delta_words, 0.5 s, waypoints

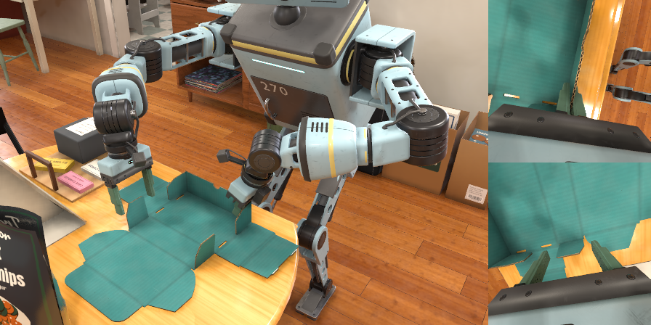R -255 622 848, 10 99 -8, -62 0 -78, 80. L -15 668 869, -29 93 24, 61 -1 79, 3. Base. Camera 690, 0 52 85, 100 0 0

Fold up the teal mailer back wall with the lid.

R right 1 down 33 away 1 tipleft 1 L right 1 down 7 tipaway 0 close 3 B500500500
